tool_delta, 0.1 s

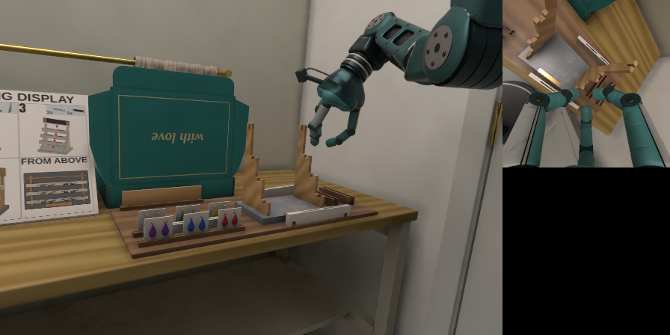R 164 62 740, -18 88 45, 71 -20 67, 25, tips 0 -22 152, 18 10 152, -18 10 152. Base. Camera 254, 1 19 98, 100 -6 0

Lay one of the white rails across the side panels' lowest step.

R461478527505495485502t500499500i501500500m499501501 B500500500
